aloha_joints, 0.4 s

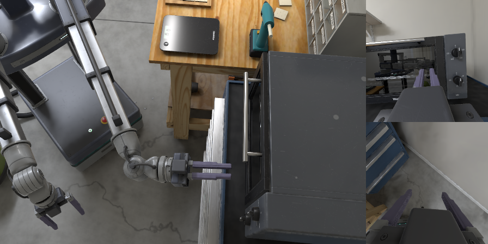R joints 10 72 111 0 -70 0, 704 -286 846, 34 -6 -94, -17 -98 0, 80. L joints -15 181 178 -103 -61 97, 947 132 1116, 69 69 20, 71 -71 1, 14. Torso joints 581. Camera 1033 -90 1918, -30 26 -92, 64 77 1
[-0.270, 0.181, 0.178, -1.795, -1.068, 1.688, 0.17, 0.175, 0.072, 0.111, 0.002, -1.223, 0.001, 1.00, 0.581]

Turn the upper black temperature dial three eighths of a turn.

[-0.322, 0.218, 0.215, -1.608, -1.104, 1.591, 0.43, 0.175, 0.072, 0.111, 0.002, -1.223, 0.001, 1.00, 0.581]
